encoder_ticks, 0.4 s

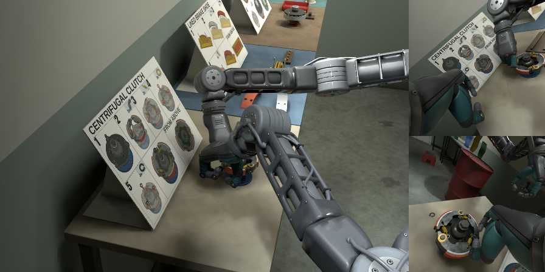R joints 67 3 -55 48 89 -95 -84, 576 22 63, -1 0 -100, -55 83 1, 11, tips 18 29 105, 18 64 107, 7 45 64, -10 42 58. L joints 65 64 -60 121 63 -72 37, 520 226 160, 0 1 -100, -95 30 0, 7, tips 17 -31 107, 18 -63 108, 6 -43 74, -10 -40 66. Torso joints 289. Base. Camera 290 990 802, 28 -79 -55, -94 -34 1
2816,2086,1418,2597,3057,971,1090,11,18,29,105,18,64,107,7,45,64,-10,42,58,2791,2780,1364,3426,2761,1229,2472,7,17,-31,107,18,-63,108,6,-43,74,-10,-40,66,289,0,0,2048

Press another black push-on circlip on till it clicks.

2815,2131,1443,2714,3068,943,1161,10,17,29,106,18,65,108,7,43,75,-10,40,66,2790,2780,1364,3428,2761,1229,2474,7,17,-31,107,18,-64,107,6,-44,74,-10,-40,65,289,0,0,2048
